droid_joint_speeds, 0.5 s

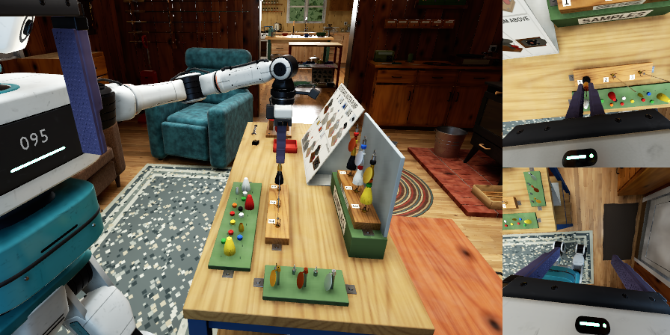R joints 154 32 -115 91 142 -104 53, 359 -169 1199, 0 0 -100, 0 -100 0, 128. L joints 80 74 -65 85 86 -105 23, 441 507 935, 0 0 -100, 23 -97 0, 12. Torso joints 304. Base. Camera 606 -350 1318, -26 86 -43, 96 29 0

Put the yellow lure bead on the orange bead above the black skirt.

[0.00, 0.00, 0.00, 0.00, 0.00, 0.00, 0.00, 0.00, -0.03, 0.07, 0.01, 0.12, 0.04, 0.01, 0.05, 0.79, 0.000, 0.000, 0.000, 0.000]
